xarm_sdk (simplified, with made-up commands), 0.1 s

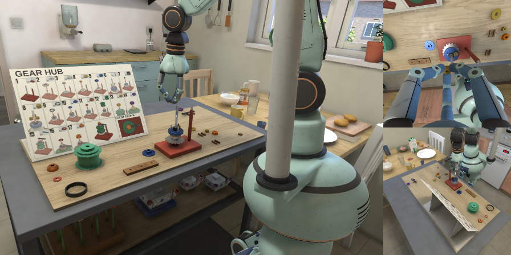R 335 135 208, 1 0 -100, -67 -74 0, 9, tips 0 -13 146, 11 6 146, -11 6 146. Base. Camera -295 715 466, 62 -68 -39, -71 -70 8
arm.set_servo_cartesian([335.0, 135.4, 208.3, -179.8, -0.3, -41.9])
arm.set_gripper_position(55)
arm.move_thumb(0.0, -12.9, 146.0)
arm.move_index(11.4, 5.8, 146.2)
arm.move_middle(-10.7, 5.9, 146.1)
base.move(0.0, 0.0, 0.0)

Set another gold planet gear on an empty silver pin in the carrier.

arm.set_servo_cartesian([335.0, 135.5, 205.3, -179.8, -0.3, -41.8])
arm.set_gripper_position(0)
arm.move_thumb(0.0, -4.8, 141.5)
arm.move_index(0.9, -1.4, 140.1)
arm.move_middle(-0.7, 0.7, 140.9)
base.move(-0.2, 0.0, 0.0)
